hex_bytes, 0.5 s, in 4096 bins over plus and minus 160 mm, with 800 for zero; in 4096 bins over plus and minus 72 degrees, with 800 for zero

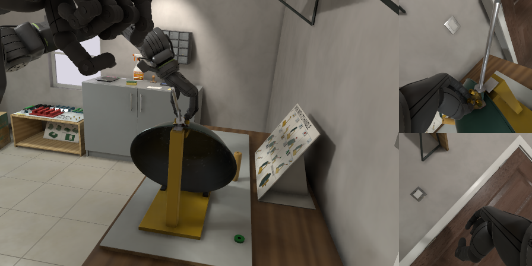R -61 29 265, 63 77 -10, 76 -64 -11, 11, tips 14 23 91, 14 56 92, 5 36 62, -8 34 55, -17 33 50. L -26 224 758, 0 100 0, -97 0 24, 4, tips 12 -31 104, 18 -50 105, 3 -45 105, -11 -42 102, -23 -44 92. Base. Camera 538, 3 33 94, 100 -8 0

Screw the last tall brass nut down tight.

808801800800800800DDB8008008008008008008008008008008008008008008007FA7FB7FD80780392FFFF7FC7F27FE800800800800800800800800800800800800800800800
